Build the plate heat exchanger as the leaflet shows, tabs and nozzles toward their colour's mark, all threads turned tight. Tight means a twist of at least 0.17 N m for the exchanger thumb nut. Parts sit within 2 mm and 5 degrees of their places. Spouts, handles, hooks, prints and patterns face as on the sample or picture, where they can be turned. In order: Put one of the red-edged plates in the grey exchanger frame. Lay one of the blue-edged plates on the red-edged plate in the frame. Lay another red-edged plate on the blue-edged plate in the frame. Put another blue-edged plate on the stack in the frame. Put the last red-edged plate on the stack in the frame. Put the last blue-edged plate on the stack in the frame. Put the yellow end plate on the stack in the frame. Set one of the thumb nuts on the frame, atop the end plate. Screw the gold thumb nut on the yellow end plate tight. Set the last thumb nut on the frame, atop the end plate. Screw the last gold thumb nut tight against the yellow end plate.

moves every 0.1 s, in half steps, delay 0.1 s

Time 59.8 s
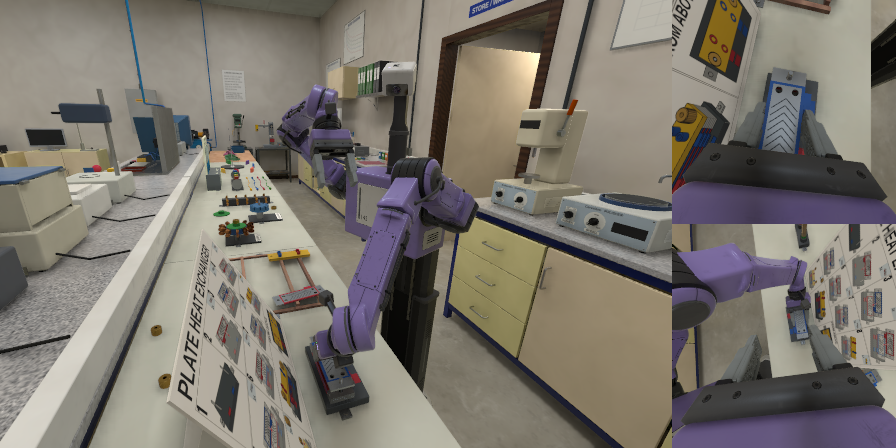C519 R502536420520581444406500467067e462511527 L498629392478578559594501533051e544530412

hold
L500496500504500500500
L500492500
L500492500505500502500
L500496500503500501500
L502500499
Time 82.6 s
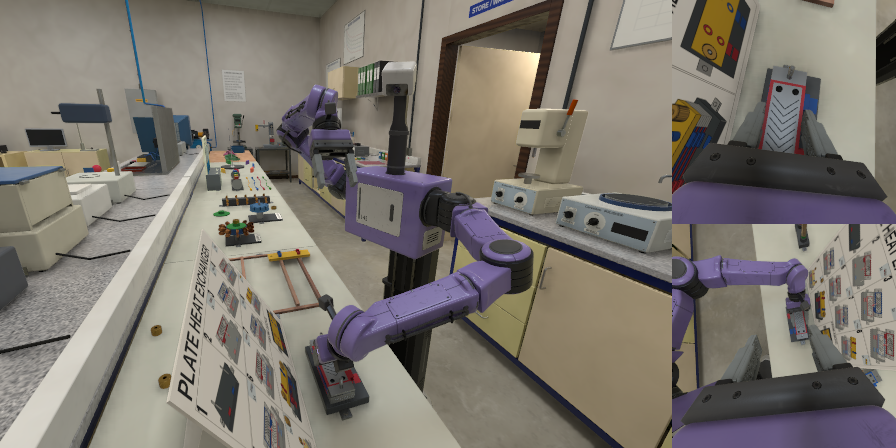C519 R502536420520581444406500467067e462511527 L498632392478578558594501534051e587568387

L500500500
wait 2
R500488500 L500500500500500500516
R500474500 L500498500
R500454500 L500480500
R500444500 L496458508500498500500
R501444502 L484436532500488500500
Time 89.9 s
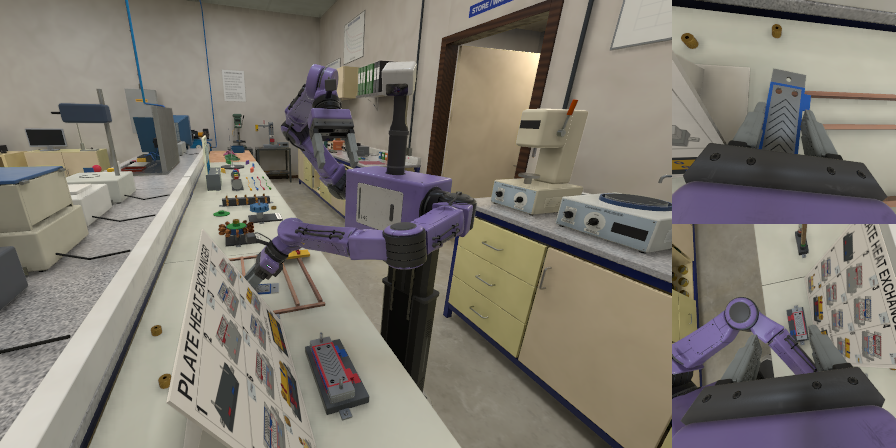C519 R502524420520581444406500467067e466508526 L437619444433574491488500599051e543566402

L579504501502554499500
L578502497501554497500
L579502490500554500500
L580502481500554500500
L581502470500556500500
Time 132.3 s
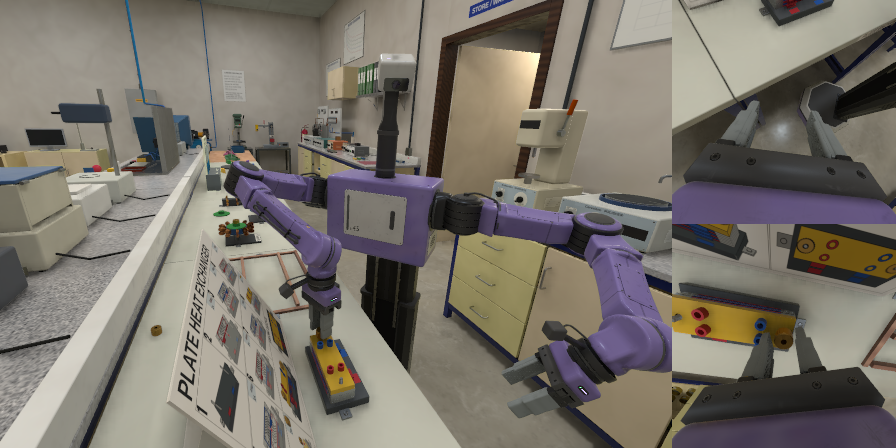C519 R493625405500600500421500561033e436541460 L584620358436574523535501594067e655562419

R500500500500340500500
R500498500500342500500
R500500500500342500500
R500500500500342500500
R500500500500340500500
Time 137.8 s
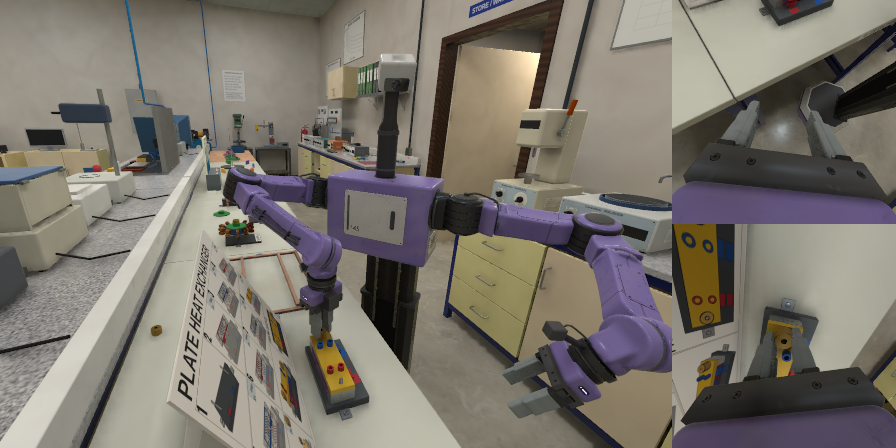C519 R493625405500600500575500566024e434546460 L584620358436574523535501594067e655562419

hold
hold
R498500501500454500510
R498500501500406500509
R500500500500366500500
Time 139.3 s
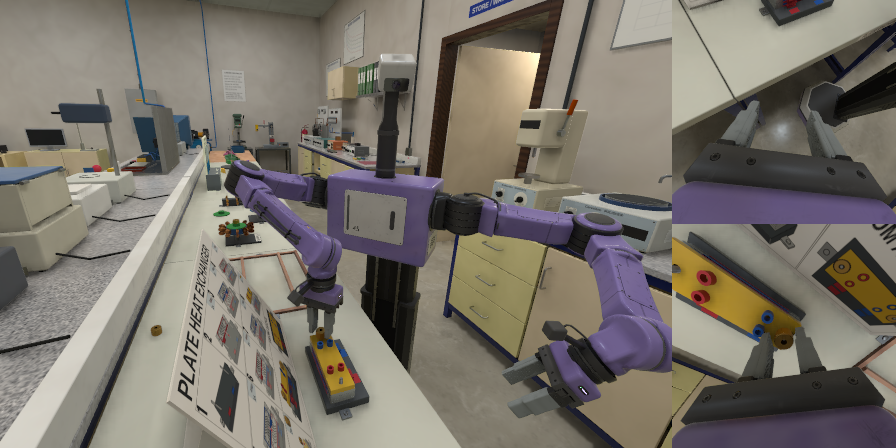C519 R493626405500600500403500523033e437541460 L584620358436574523535501594067e655562419

R500498500500342500500
R500500500500342500500
R498500501500340500500
R499500503500340500500
R498500501500340500500
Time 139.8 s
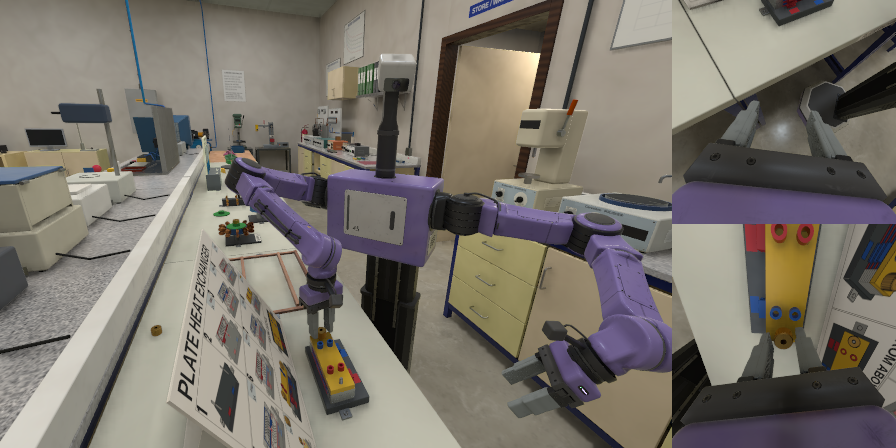C519 R493626405500600500423500436033e437539460 L584620358436574523535501594067e655562419

R500500500500340500500
R500500500500340500500
R500500500500342500500
R500500500500342500500
R501500502500342500500
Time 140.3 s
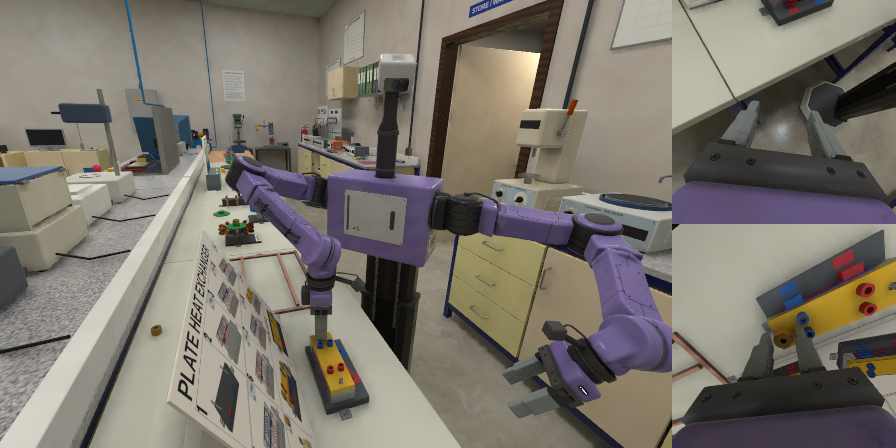C519 R493625405500600500517499401033e438538460 L584620358436574523535501594067e655562419

R500500500500340500500
R500500500500340500500
R500500500501340502500
R500498500501340502500
R500498500500348500500
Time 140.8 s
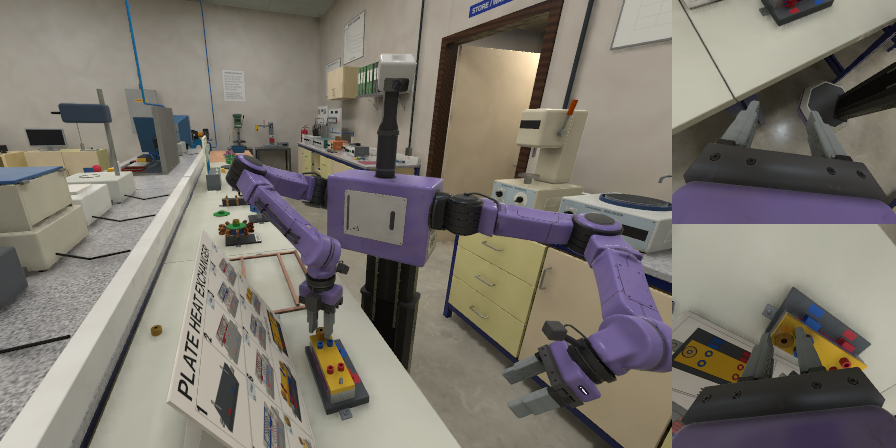C519 R493626405500600500597500475033e438537460 L584620358436574523535501594067e655562419

R500498500500388500500
R500500500500432500500
hold
hold
hold
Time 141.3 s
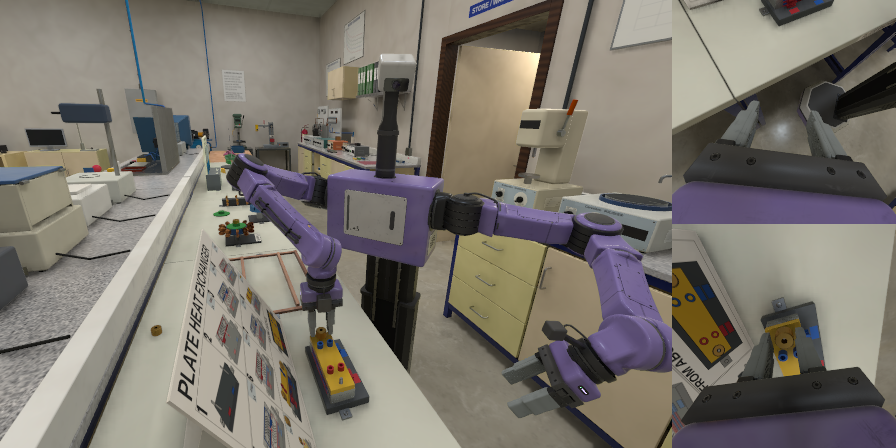C519 R493625405500600500597500524033e439537459 L584620358436574523535501594067e655562419

hold
R498500501500546500486
R498500501500594500500
R498500501500634500500e500500500
R498500501500652500500
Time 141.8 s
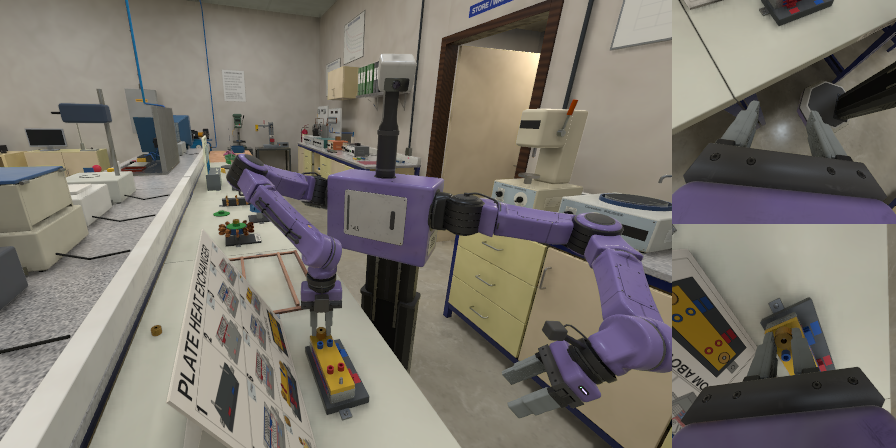C519 R493626405500600500599500490024e438537459 L584620358436574523535501594067e655562420

R498500501500656500500
R498500501500658500500
R500500500500658500500
R500500500500660500500
R500500500500660500500
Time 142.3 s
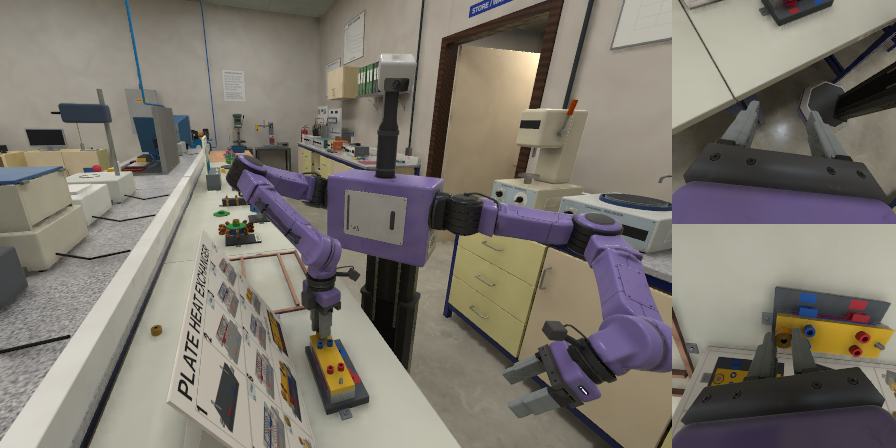C519 R493626405500600500543500410024e438538460 L584620358436574523535501594067e655562419

R500500500500660500500
R500500500500660500500
R500500500500660500500e498502501
R500500500500658500500
R500500500500658500500
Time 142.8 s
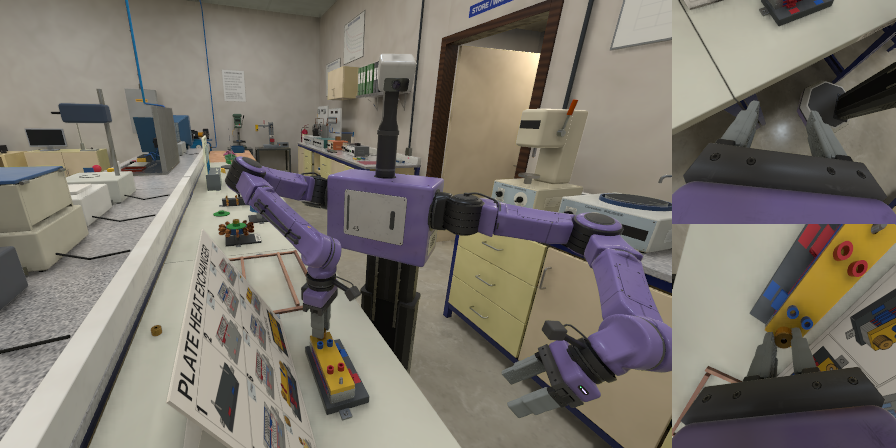C519 R493626405500600500452500412024e437539460 L584620358436574523535501594067e655562419

R499500498500658500500
R499500498500660500500
R499500498500660500500
R499500498500660500500
R499500498500660500500
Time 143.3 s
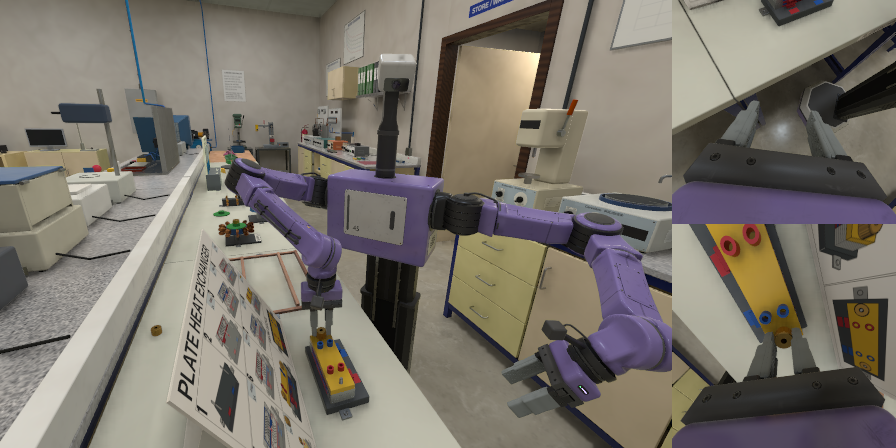C519 R493626406500600500400500507024e437540460 L584620358436574523535501594067e655562419

R497500499500660500500
R497500499500660500500
R497500499500660500500
R497500499500660500500e496506501
R497500499500660500500
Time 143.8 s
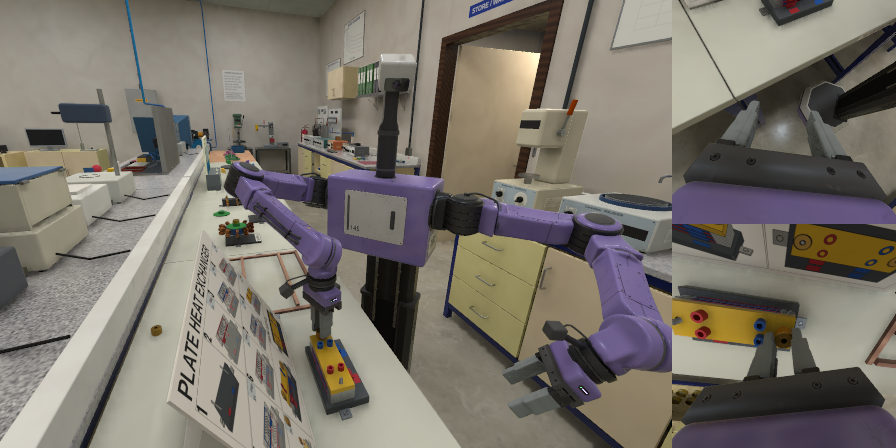C519 R493626406500600500446500584024e436542460 L584620358436574523535501594067e655562420

R497500499500660500500
R497500499500660500500
R497500499500660500500
R497500499500652500500
R498500501500612500500
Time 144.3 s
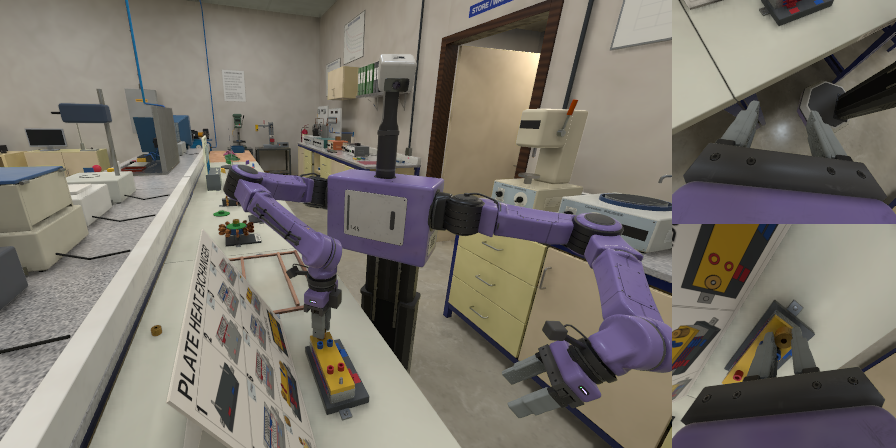C519 R493626405500600500546500589024e435544460 L584620358436574523535501594067e655563420

R498500501500568500500
hold
hold
hold
hold
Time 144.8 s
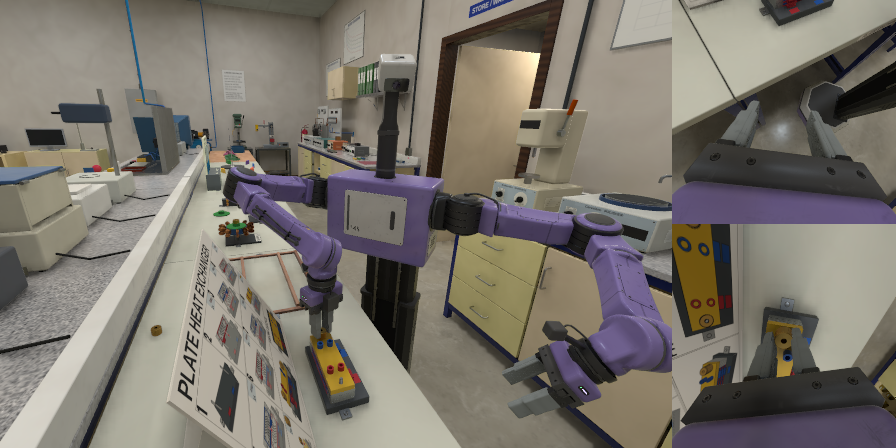C519 R493626405500600500577500564024e434546460 L584620358436574523535501594067e655563420

R498500501500454500510
R498500501500408500509
R498500501500366500500
R500498500500350500500
R500498500500344500500
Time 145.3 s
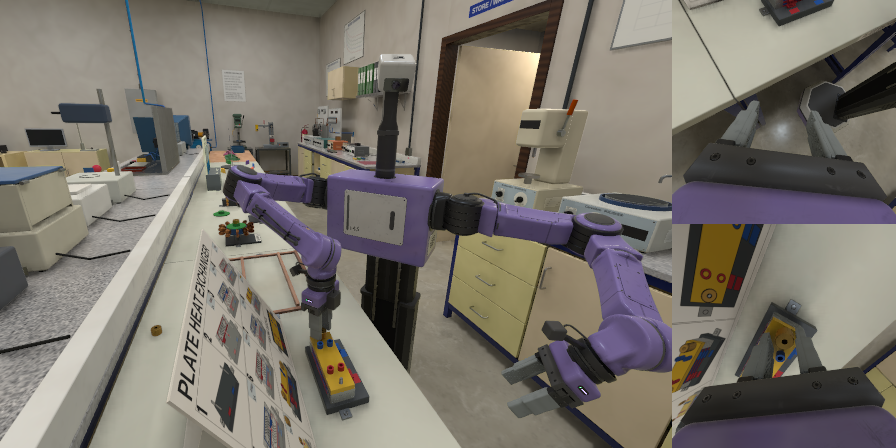C519 R493626405500600500542500591033e435545460 L584620358436574523535501594067e655563419

R500500500500342500500
R500500500500340500500
R500500500500340500500
R500500500500340500500
R500500500500340500500
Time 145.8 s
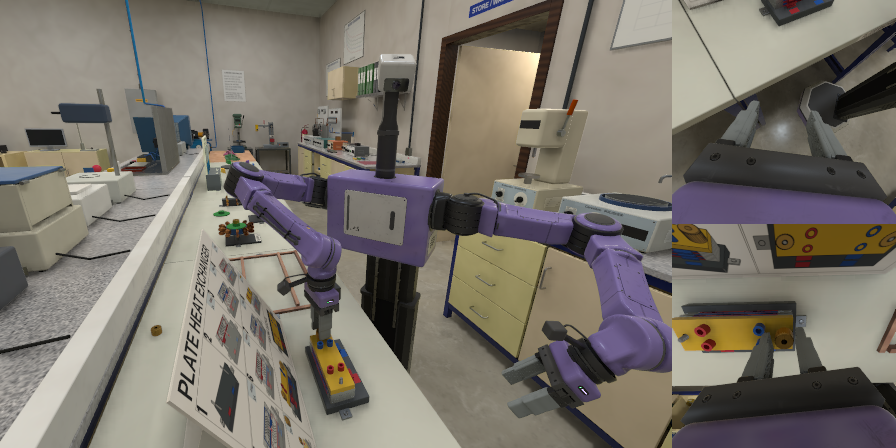C519 R493626405500600500443500582033e436542460 L584620358436574523535501594067e655563419

R500500500500340500500
R500498500500340500500
R498500501500342500500
R498500501500342500500
R499500503500342500500
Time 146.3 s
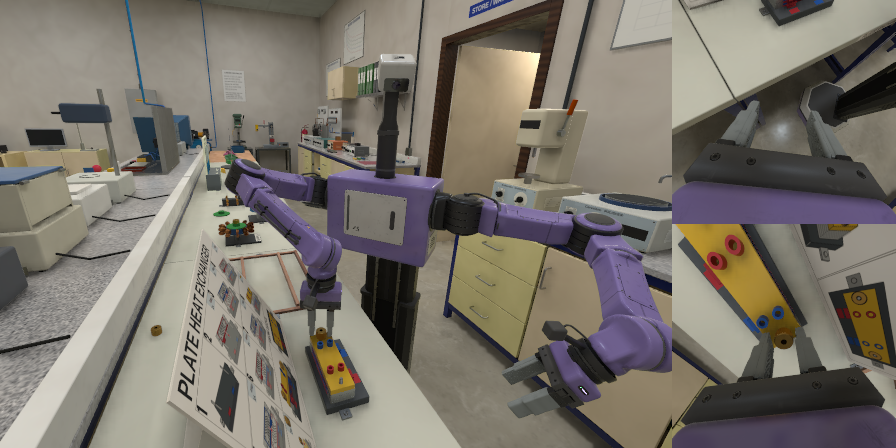C519 R493626405500600500402500482033e437540460 L584620358436574523535501594067e655563420

R501500502500340500500
R501500502500340500500
R500500500500340500500
R500500500500340500500
R500500500500340500500
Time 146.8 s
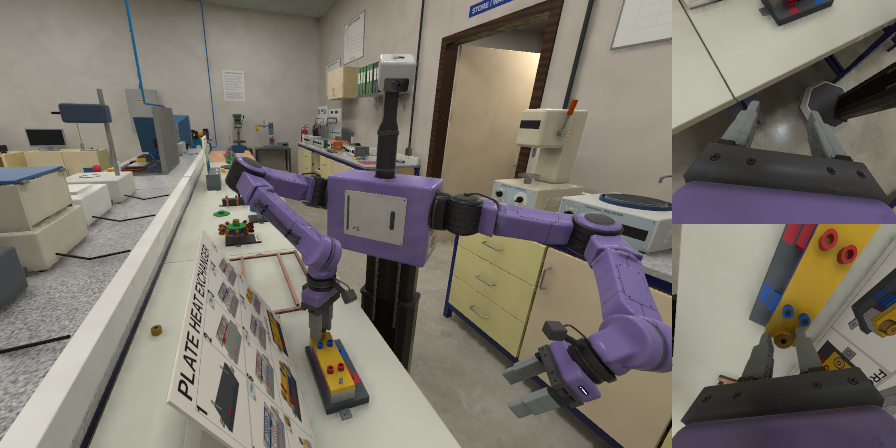C519 R493626405500600500466500406033e438538460 L584620358436574523535501594067e655563420

R500500500500342500500
R500500500502342499500
R500500500502342499500
R500500500500340500500
R500500500500340500500
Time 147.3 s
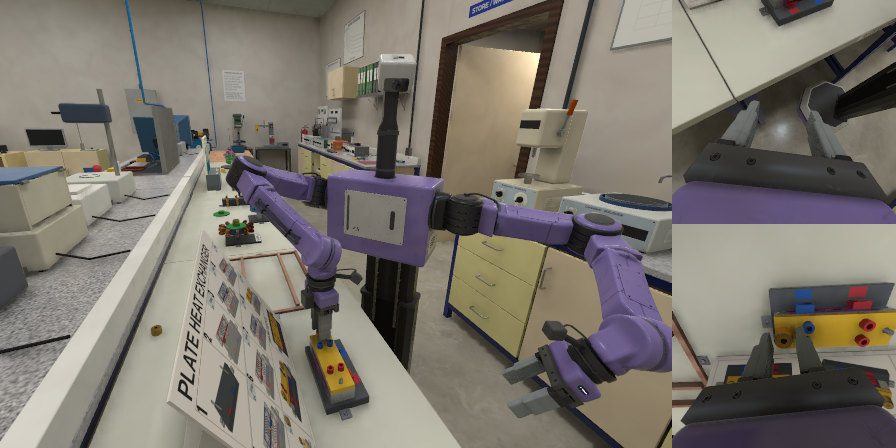C519 R493626405500600500563500423033e438538459 L584620358436574523535501594067e655563420

R500498500500340500500
R500498500500340500500
R500498500500348500500
R500500500500388500500
R500500500500432500500
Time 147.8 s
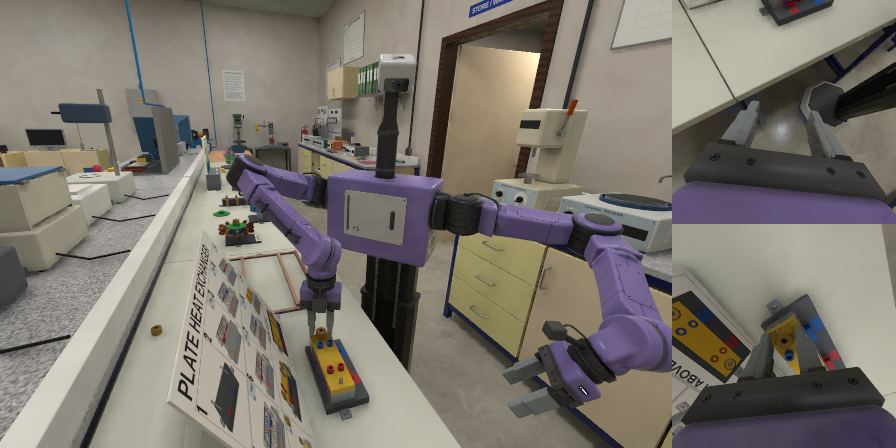C519 R493626405500600500600500504033e439537459 L584620358436574523535501594067e655563420

hold
hold
hold
hold
R498500501500546500483
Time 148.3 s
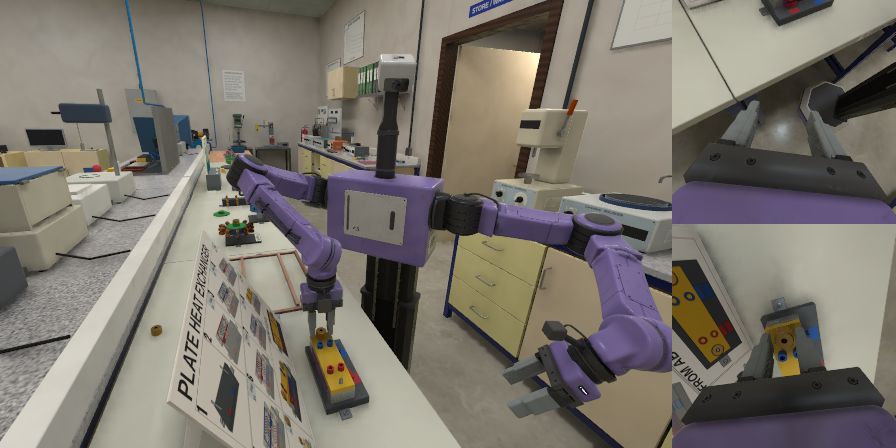C519 R493626405500600500597500524033e439537459 L584620358436574523535501594067e655563420

R498500501500592500500e502496499
R498500501500634500500
R498500501500652500500
R498500501500658500500
R498500501500658500500
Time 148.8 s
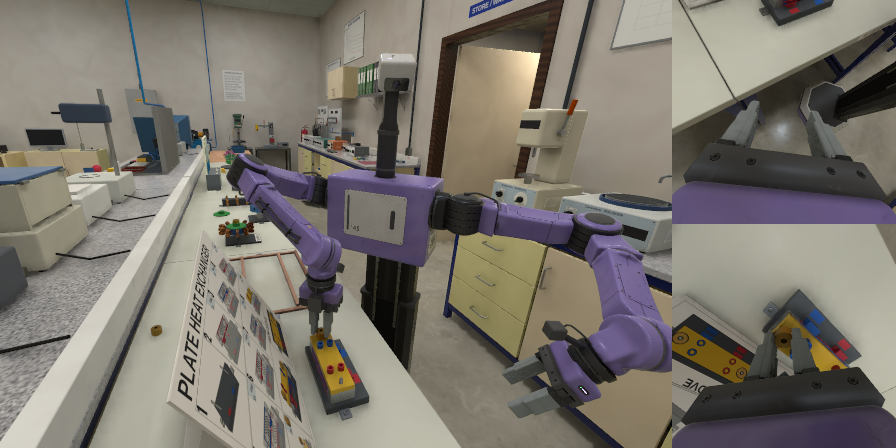C519 R493626405500600500587500451024e439537459 L584620358436574523535501594067e655562419

R500500500500658500500
R500500500500658500500
R500500500500660500500
R500500500500660500500
R500500500500660500500
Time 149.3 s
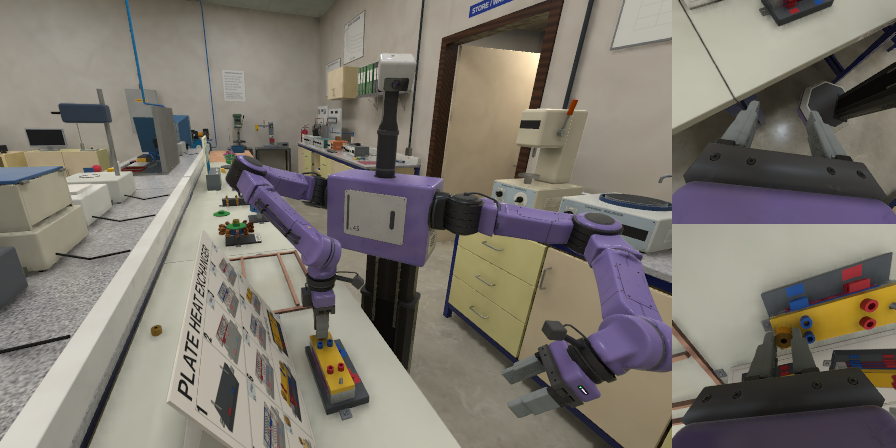C519 R493626405500600500513500401024e438538459 L584620358436574523535501594067e655562419

R500500500500660500500
R500500500500660500500
R500500500500660500500e500502500
R499500498500660500500
R499500498500660500500
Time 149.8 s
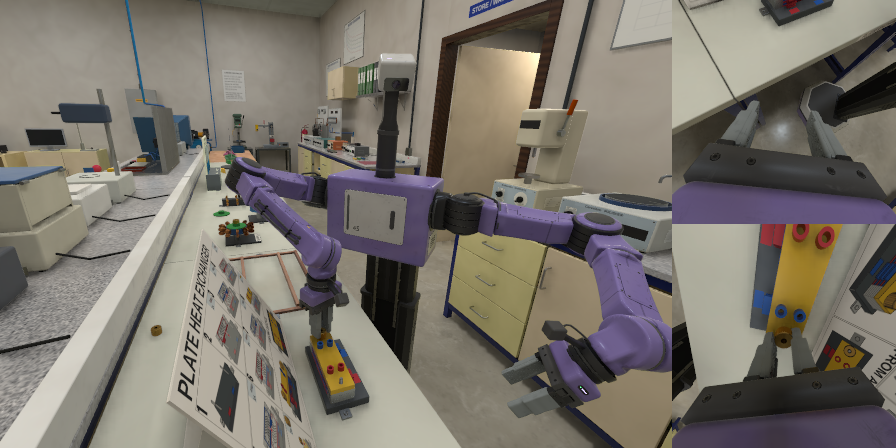C519 R493626406500600500415500447024e437539460 L584620358436574523535501594067e655562419

R499500498500658500500
R499500498500658500500
R499500498500658500500
R499500498500660500500
R497500499500660500500
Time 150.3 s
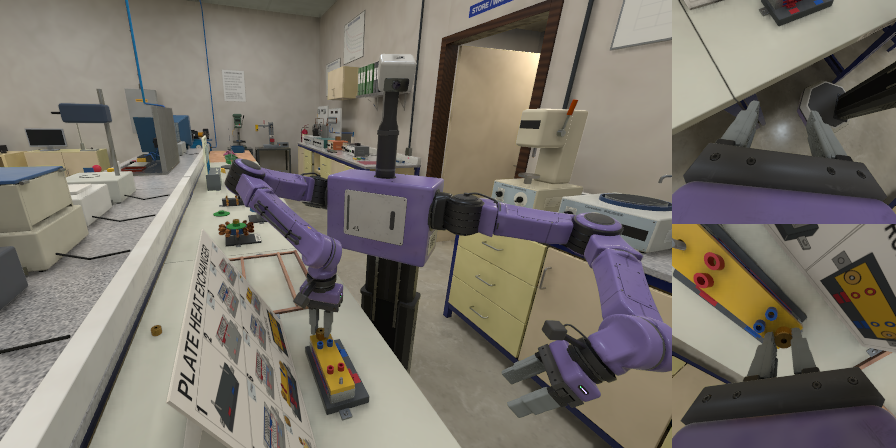C519 R493626406500600500411500546024e437541459 L584620358436574523535501594067e655562420

R497500499500660500500
R497500499500660500500
R497500499500660500500
R497500499500660500500
R497500499500660500500
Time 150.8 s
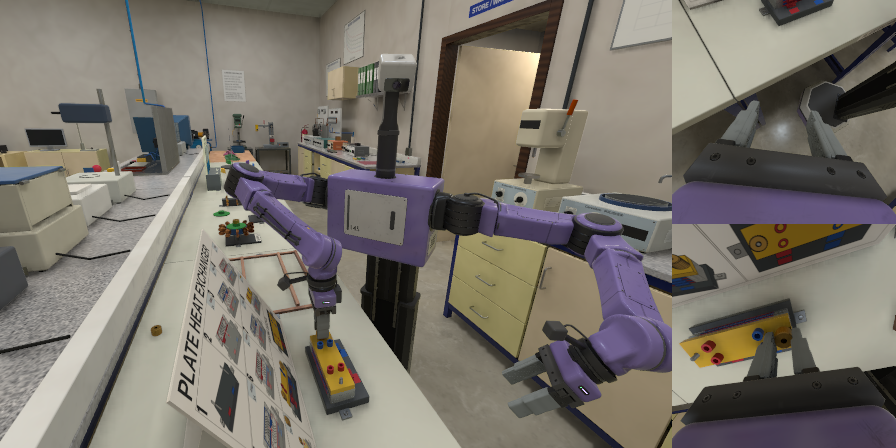C519 R493626405500600500495500600024e436543460 L584620358436574523535501594067e655562420

R497500499500660500500
R497500499500652500500
R498500501500614500500
R498500501500568500500
hold
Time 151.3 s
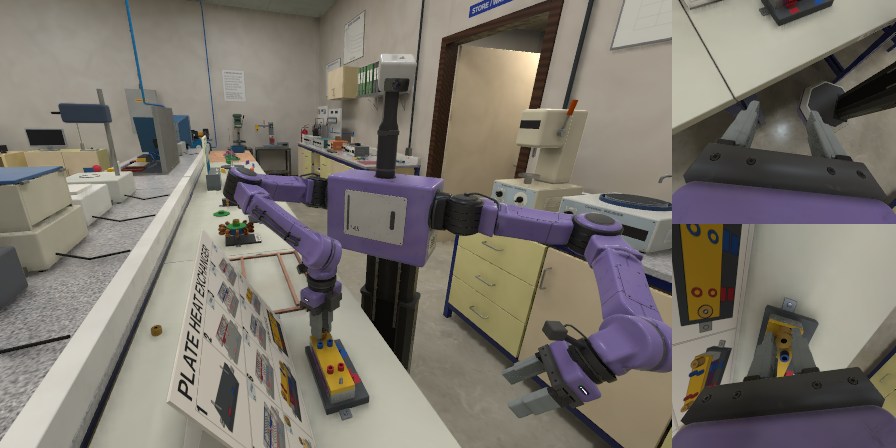C519 R493626405500600500571500570024e435546460 L584620358436574523535501594067e655562420

hold
hold
hold
R498500501500454500510
R498500501500408500500
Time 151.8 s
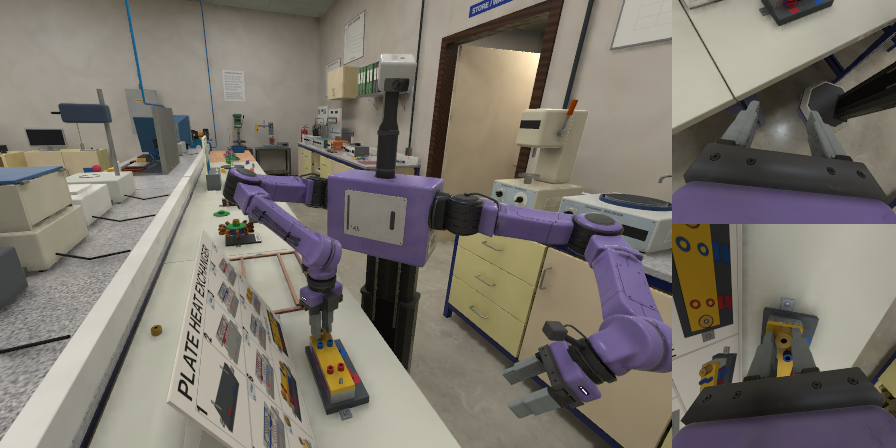C519 R493626405500600500575500567033e434546460 L584620358436574523535501594067e655562419

R498500501500366500500e508478499
R500500500500350500500
R500498500500344500500
R500500500500342500500
R500500500500340500500
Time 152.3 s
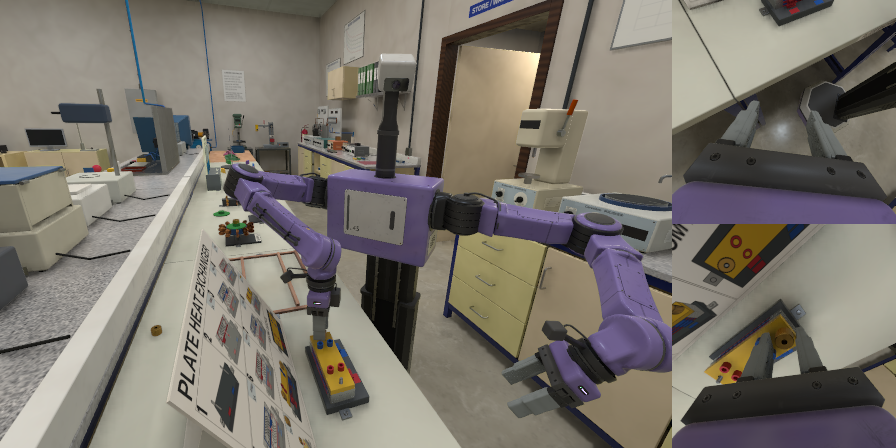C519 R493626405500600500492500600034e436543460 L584620358436574523535501594067e655562419

R500500500500340500500
R500500500500340500500
R500498500500342500500
R500498500500342500500
R500500500500342500500
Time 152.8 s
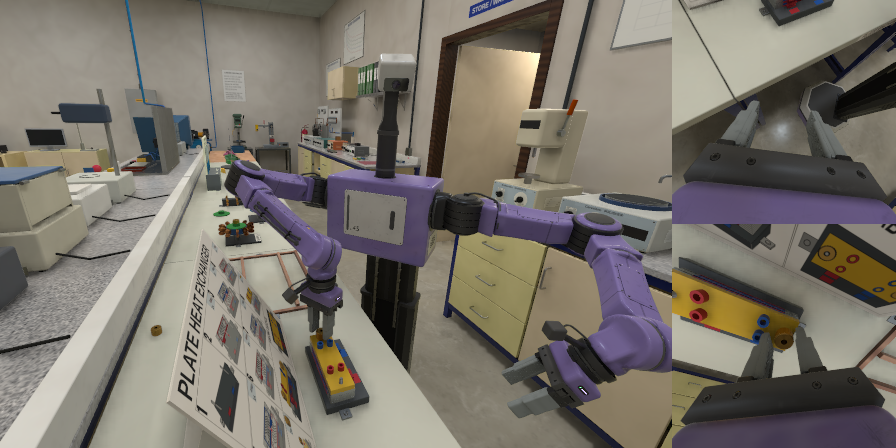C519 R493626405500600500410500543034e437541459 L584620358436574523535501594067e655562419

R498500501500340500500
R498500501500340500500
R501500502500340500500
R501500502499340498500
R501500502499340498500
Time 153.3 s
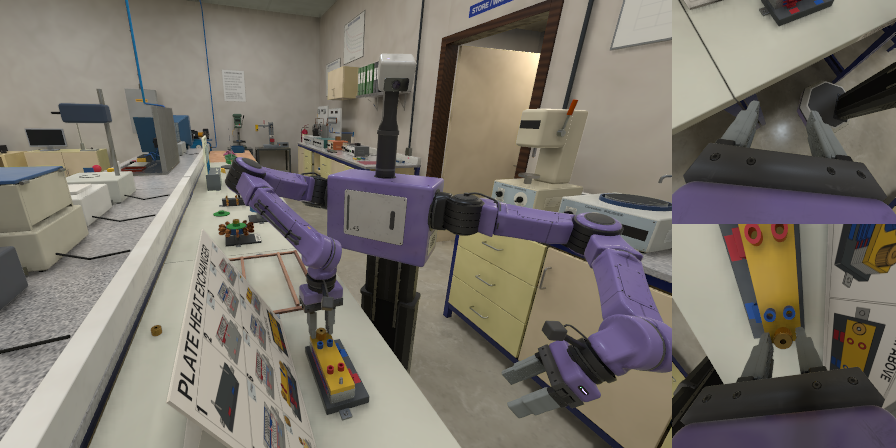C519 R493626405500600500417500444034e438539459 L584620358436574523535501594067e655562419

R500500500500340500500
R500500500500342500500
R500500500500342500500
R500500500500342500500
R500500500500340500500
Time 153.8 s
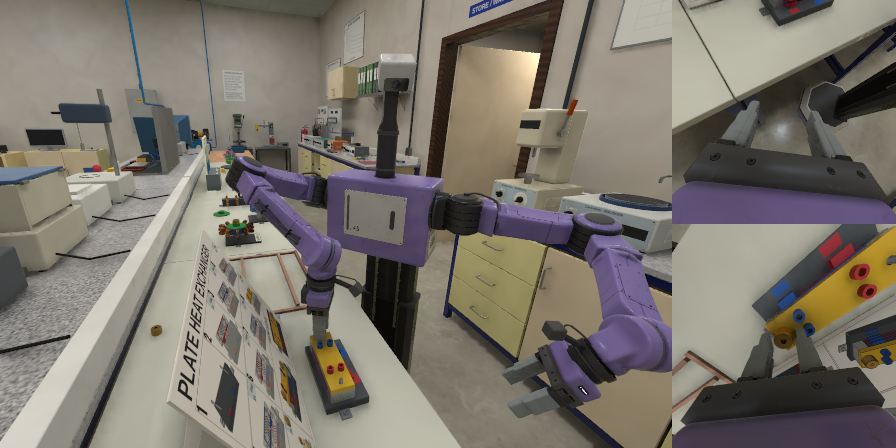C519 R493626405500600500506500400034e438538459 L584620358436574523535501594067e655562419

R500500500500340500500
R500500500500340500500
R500498500500340500500
R500498500500340500500
R498498501500340500500
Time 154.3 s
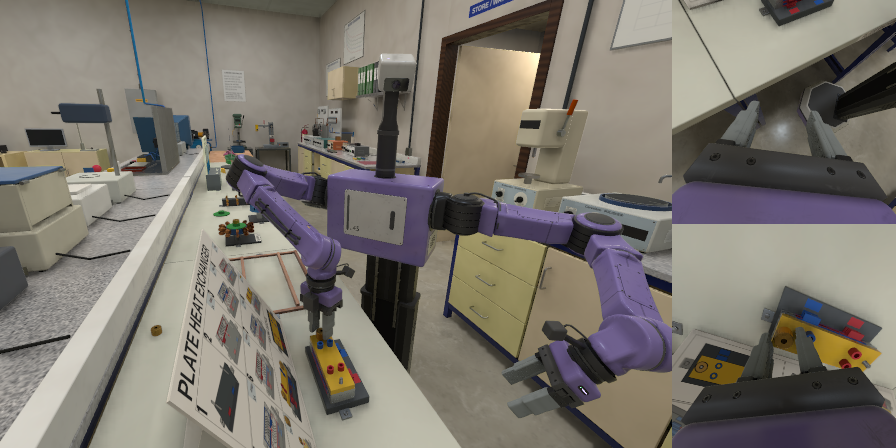C519 R493626405500600500589500455034e438537459 L584620358436574523535501594067e655562419

R498500501500348500500
R498500501500388500500
R500500500500434500500
hold
R500500500500490500500
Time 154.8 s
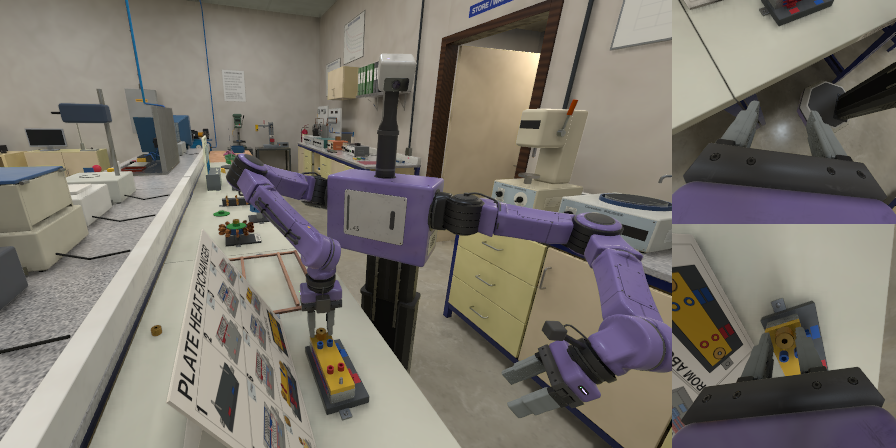C519 R493626405500600500597500523034e439537459 L584620358436574523535501594067e655562419

hold
hold
hold
R500500500500542500482
R500500500500584500500
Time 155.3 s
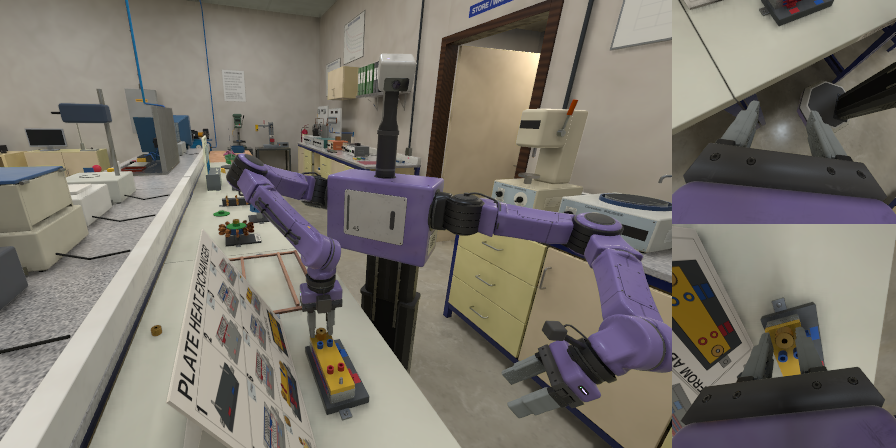C519 R493626405501600500598499522024e439537459 L584620358436574523535501594067e655562419

R498500501501620502500
R498500501501636502500e503494501
R498500501501642502500
R500500500501644502500
R500500500501644502500
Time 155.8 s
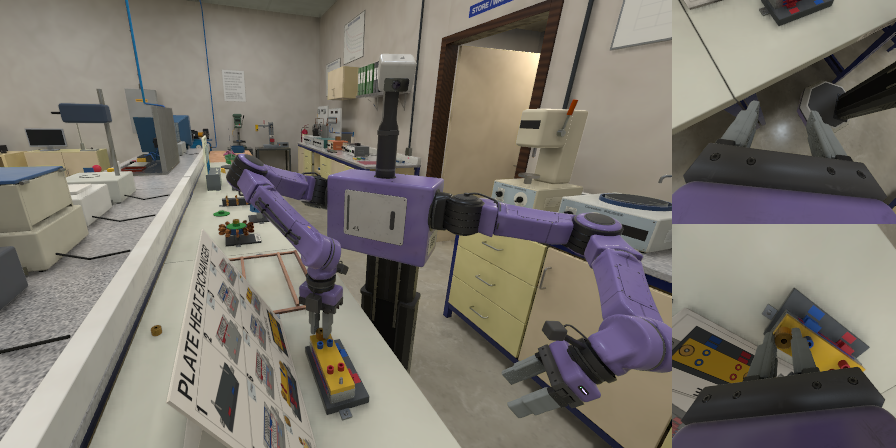C519 R493626405501600500581500442024e439537460 L584620358436574523535501594067e655563420

R500500500500636500500
R500500500500602500500
hold
hold
R500500500500516500500
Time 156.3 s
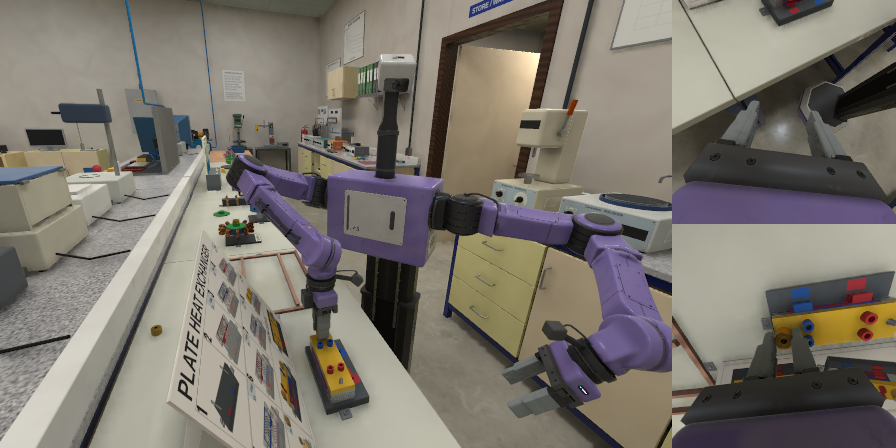C519 R493626405500600500534500406024e438537460 L584620358436574523535501594067e655563420

hold
hold
hold
R499500498500506500510
hold
hold
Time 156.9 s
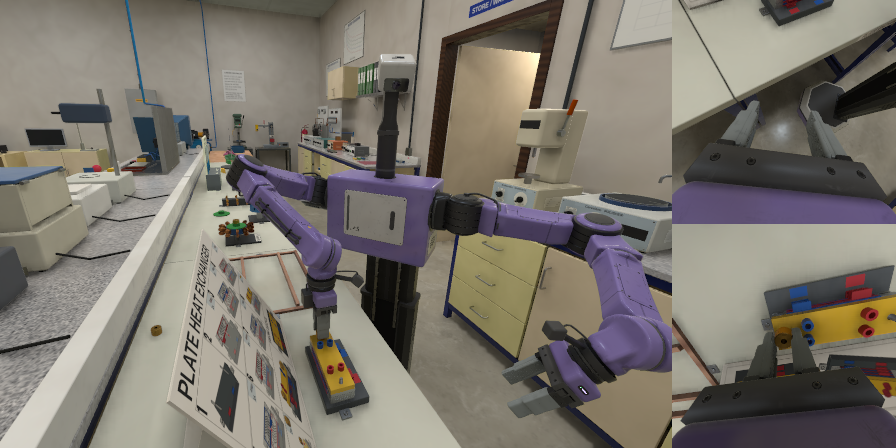C519 R493626405500600500532500405034e438537459 L584620358436574523535501594067e655563420

R500500500
R501496502
R499478503
R496458506501504497500
R484436519502514495500
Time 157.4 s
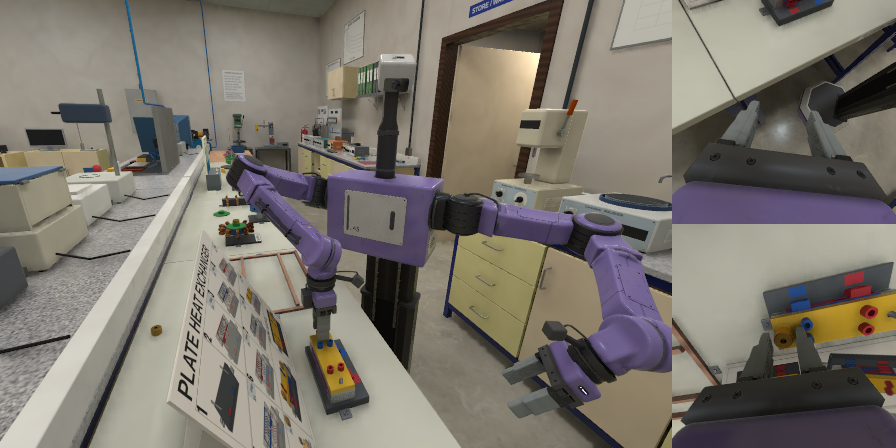C519 R493625405500600500530500405034e438536460 L584620358436574523535501594067e655563420

R471428536503526490500
R455432551501536487500
R446444562502544482500
R440456567501548480500
R438462568501550480500
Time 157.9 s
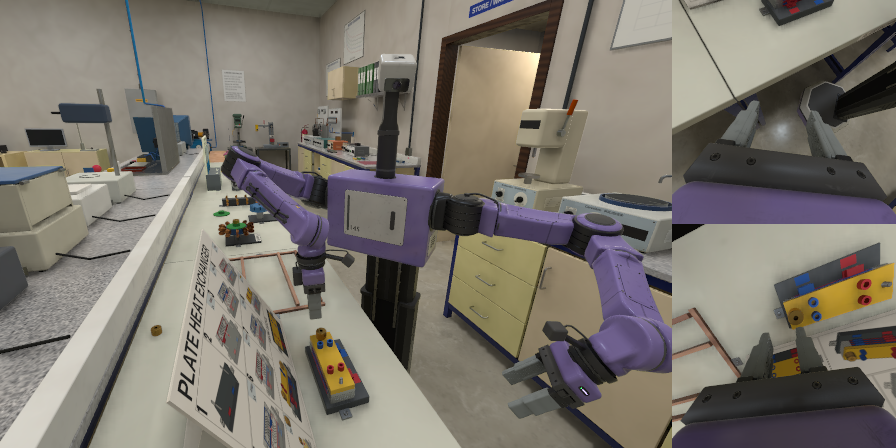C519 R487613413508600500512499401034e427533474 L584620358436574523535501594067e655563419

R436464569501552480500
R435464567500552483500
R433464565500552483500
R430466564498552484500
R427468561499552485500
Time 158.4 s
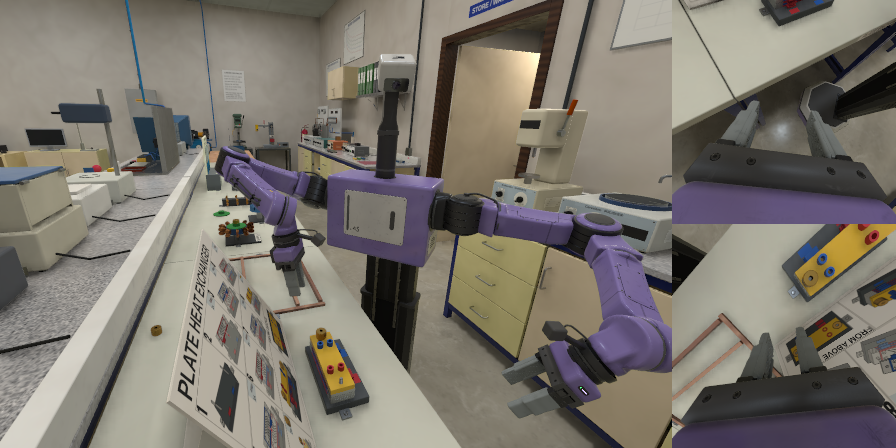C519 R474606425519598495478499402034e416536498 L584620358436574523535501594067e655563419

R424468560497554486500
R423468556498554488500
R419470553498554488500
R418474549498552488500
R416478544497554491500
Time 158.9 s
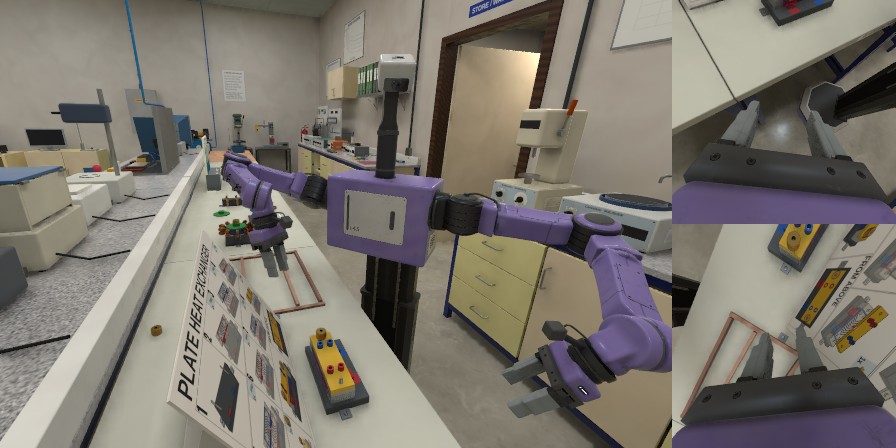C519 R460599436524596485446500416034e413545524 L584620358436574523535501594067e655563419

R416482538497554491500
R413486530495554493500
R413492524493554494500
R413498517493554494500
R414504510492554495500
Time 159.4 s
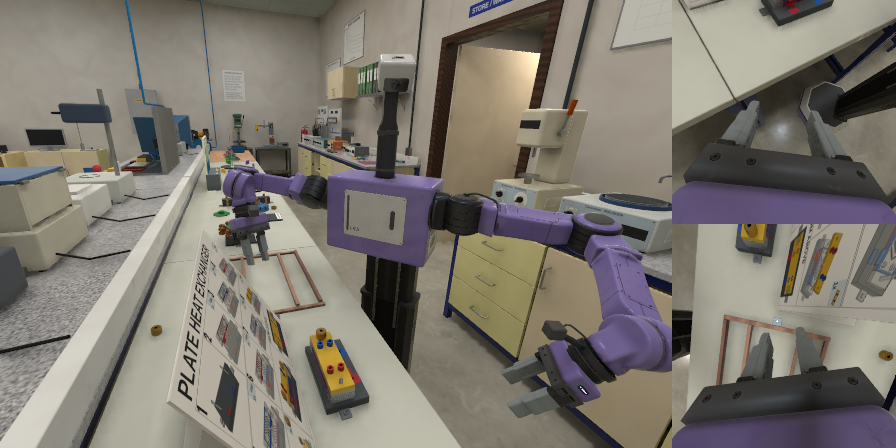C519 R444596442523593473420502439034e415559540 L584620358436574523535501594067e655563420

R416510503492554495500
R416516497490554497500
R418520492489554498500
R419524487489554498500
R421528482487554500500
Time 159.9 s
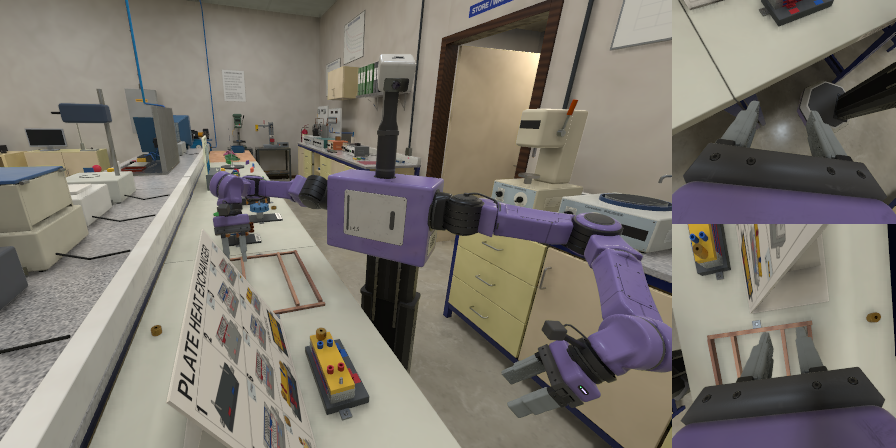C519 R428598443514591460404502471034e419567547 L584620358436574523535501594067e655563420

R420530479487554500500
R421532476488554502500
R422534473488554502500
R423536471486552503500
R425538470487552505500
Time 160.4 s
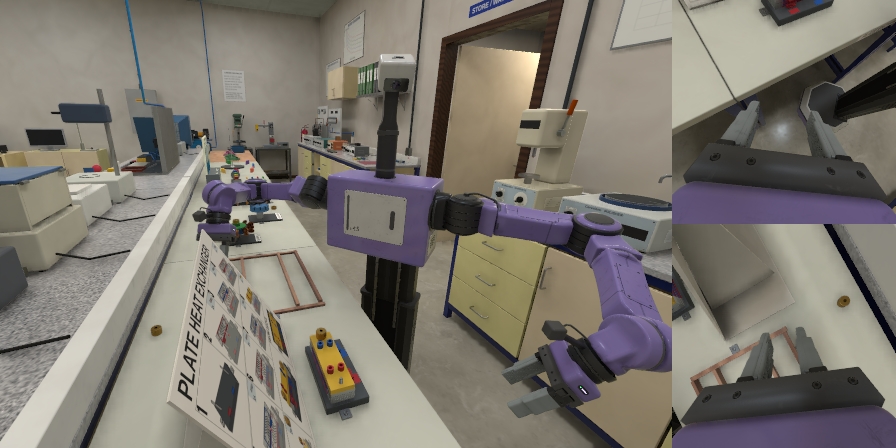C519 R413604438498587451400501506034e420569548 L584620358436574523535501594067e655563420

R424538468487552505500
R426540468489554504500
R427540465489554506500
R427540465489554506500
R427540465488554509500
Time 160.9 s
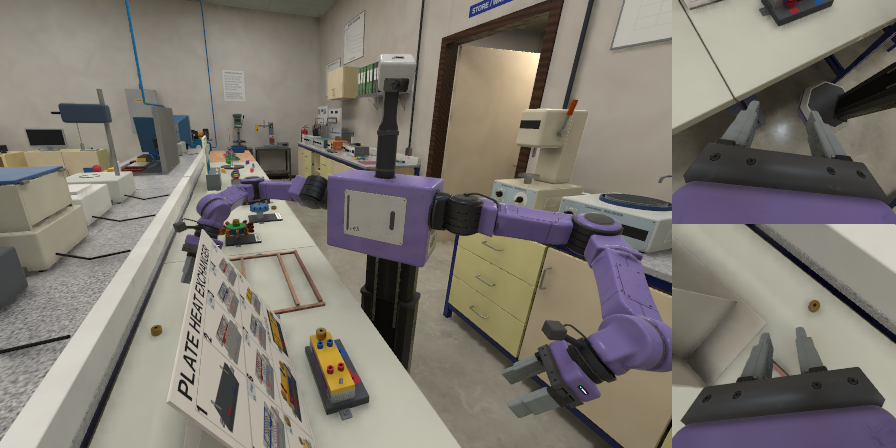C519 R399612432478583449408500540034e417565543 L584620358436574523535501594067e655563420

R430542466488554509500
R430542466488552509500
R432542466490552508500
R432542466490552508500
R434544465493552509500
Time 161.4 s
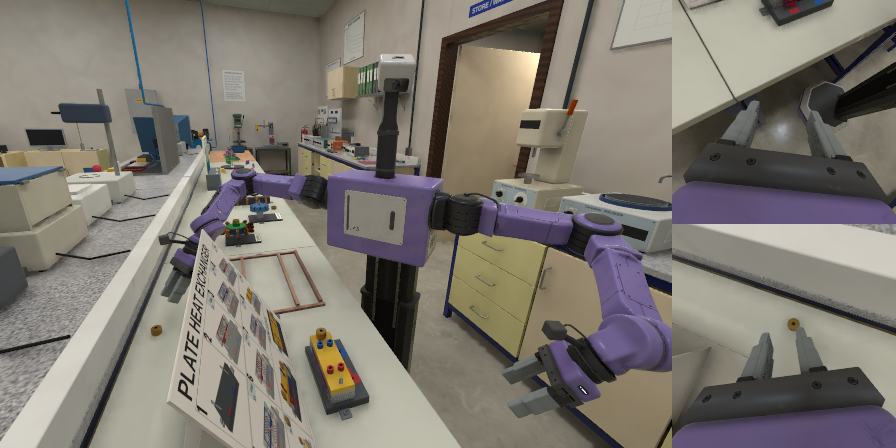C519 R385620426457578455427500569034e412555530 L584620358436574522535501594067e655563420

R440548469493550509500
R455552476495538508500
R471552485
R486540492499512503500
hold
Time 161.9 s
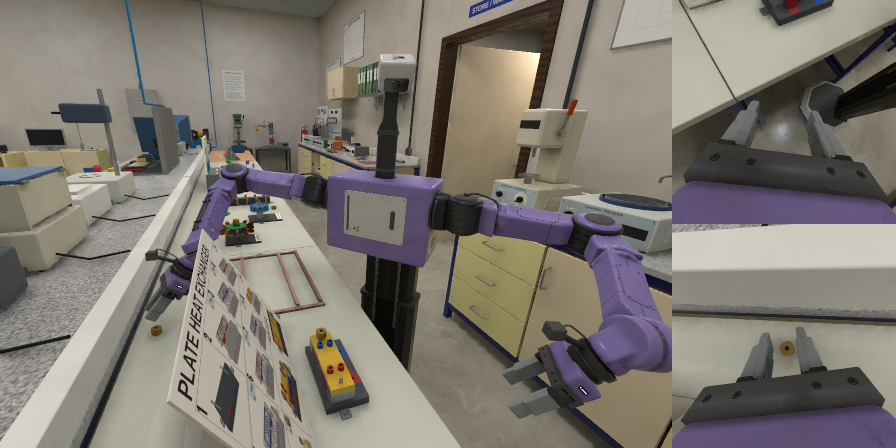C519 R376629421443574465448500585034e411552515 L584620358436574523535501594067e655563420

hold
hold
hold
R500518500500500500504
R502536499
